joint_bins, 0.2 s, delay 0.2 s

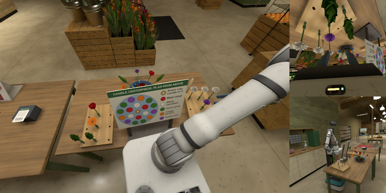R joints 79 37 106 40 69 -141, 273 -415 246, 52 46 -72, -62 79 5, 54. Torso joints 608. Base. Head -14 54. Camera -5 132 830, 57 -14 -81, -24 -97 0

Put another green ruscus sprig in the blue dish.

141 141 110 121 137 120 125 128 128 128 128 128 128
